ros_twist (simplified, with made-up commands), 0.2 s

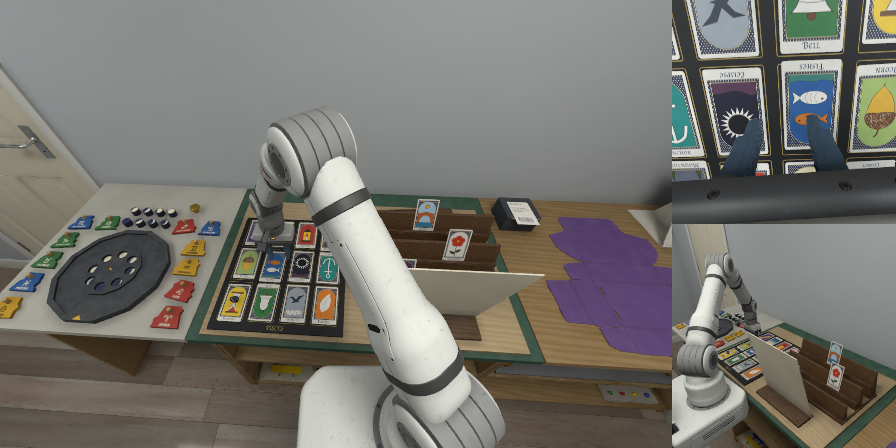R 508 326 97, -4 0 -100, 2 100 0, 40. Base. Head 0 48. Camera 2 150 803, 67 0 -74, 0 -100 0

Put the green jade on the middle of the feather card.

twist: {linear: {x: 0.183, y: -0.214, z: -0.002}, angular: {x: 0.03, y: 0.05, z: 0.08}}
gripper: {position: 0.040}
cmd_vel: {linear: {x: 0.000, y: 0.000}, angular: {z: 0.00}}
head: {pan: 0.00, tilt: 0.00}
